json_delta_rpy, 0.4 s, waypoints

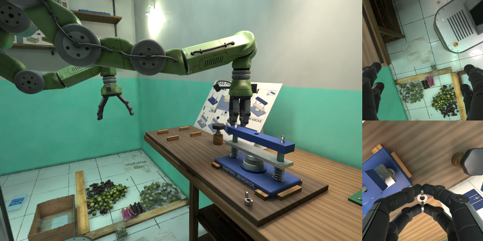R 590 -474 136, 1 0 -100, 72 69 0, 0, tips 19 -7 145, 18 6 146, -18 6 146, -18 -7 145. L 383 59 114, 3 -16 -99, -85 52 -11, 126, tips 18 74 147, 18 -74 147, -18 -74 147, -18 74 147. Base. Camera -7 -824 304, 66 71 -23, 73 -68 0

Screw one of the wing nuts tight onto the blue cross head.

{"right": {"position": {"x": -28.0, "y": -10.6, "z": 33.6}, "rotation": {"roll": -0.1, "pitch": 0.3, "yaw": 47.4}, "thumb": {"thumb_x": 0.0, "thumb_y": 22.8, "thumb_z": -13.8}, "index": {"index_x": 0.0, "index_y": -34.3, "index_z": -23.4}, "middle": {"middle_x": 0.0, "middle_y": -34.1, "middle_z": -23.4}, "ring": {"ring_x": 0.0, "ring_y": 33.8, "ring_z": -23.0}}, "left": {"rotation": {"roll": -0.1, "pitch": -0.1, "yaw": 0.0}}, "base": {"forward": 0.0, "left": 0.1, "turn_left": 0.0}}
